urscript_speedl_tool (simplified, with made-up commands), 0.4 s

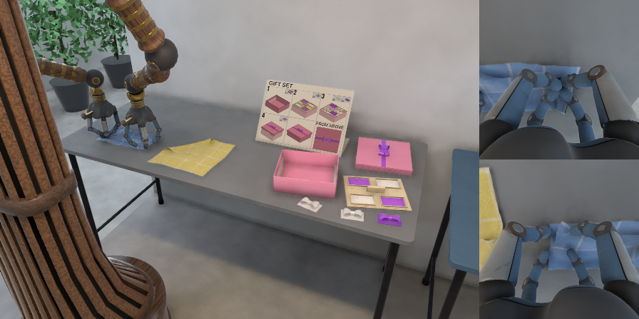R -464 839 1568, 0 100 0, -37 0 93, 55, tips 0 -37 179, 42 1 179, 1 37 179, -42 0 179. L -663 842 1654, 0 100 0, -93 0 -36, 7, tips 0 17 168, 8 2 164, 0 -9 165, -11 1 165. Base. Camera 858, -1 52 86, 100 3 0

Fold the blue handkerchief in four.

right: speedl(in_tool([0.001, -0.011, 0.001, 0.00, 0.01, 0.00]), a=5)
right: rq_move(184)
right: set_thumb([0.000, 0.000, 0.000])
right: set_index([-0.006, -0.001, 0.002])
right: set_middle([0.000, 0.000, 0.000])
right: set_ring([0.009, 0.000, 0.000])
left: speedl(in_tool([-0.001, 0.008, 0.000, 0.00, 0.00, 0.00]), a=5)
left: rq_move(225)
left: set_thumb([0.000, 0.024, 0.020])
left: set_index([0.040, 0.000, 0.031])
left: set_middle([0.000, -0.040, 0.031])
left: set_ring([-0.040, 0.000, 0.030])
set_base([0.000, 0.000, 0.000])
